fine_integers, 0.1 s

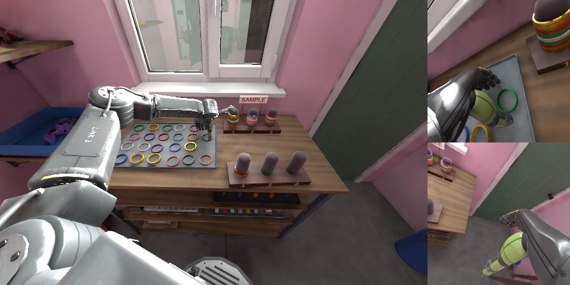R 450 -385 355, 0 0 -100, 100 0 0, 96, tips 15 -12 123, 21 106 124, 4 106 125, -13 107 122, -28 104 102. L 615 287 39, -1 0 -100, -77 -64 1, 74, tips 15 -2 125, 21 -92 125, 4 -92 125, -12 -92 121, -28 -92 108. Base. Head 23 43. Camera 99 31 510, 67 28 -68, 39 -92 0
45009,-38498,35457,-22184,-22211,2,9600,1495,-1202,12307,2111,10563,12424,395,10632,12533,-1254,10667,12163,-2814,10435,10223,61483,28724,3912,28413,-13246,-62,7416,1523,-242,12454,2100,-9156,12540,357,-9161,12500,-1237,-9163,12123,-2752,-9189,10825,0,0,0,3990,7510

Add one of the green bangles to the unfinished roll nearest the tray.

45042,-38492,35439,-22182,-22206,5,9600,1492,-1200,12307,2113,10562,12425,393,10631,12533,-1256,10666,12164,-2815,10434,10224,61477,28626,2615,28415,-13245,-58,6541,1523,-642,12454,2101,-8656,12540,357,-8661,12500,-1237,-8563,12123,-2752,-8589,10925,2,11,0,3987,7510
